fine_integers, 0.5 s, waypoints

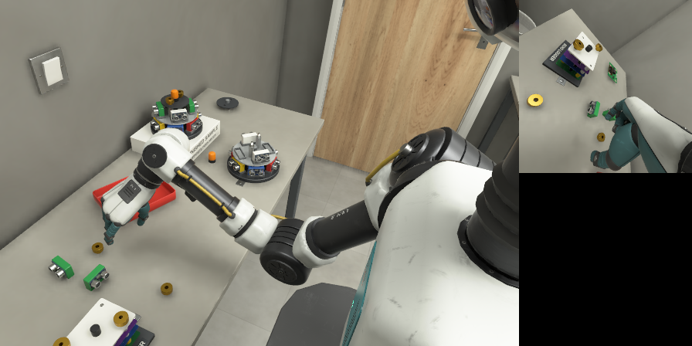R 548 -202 104, 27 -8 -96, 30 96 1, 41, tips 15 8 124, 14 85 125, 6 44 74, -10 41 66, -21 39 60. Base. Camera 107 223 737, 25 -74 -63, -92 -38 7
54764,-20160,10373,4277,28275,-533,4122,1464,835,12430,1444,8549,12535,612,4366,7418,-982,4057,6584,-2103,3921,5980,0,0,0

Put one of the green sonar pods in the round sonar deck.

57682,-12098,7022,1187,29597,-131,4135,1478,799,12430,1447,8572,12535,613,4367,7428,-983,4053,6542,-2166,3932,5936,-1,0,0
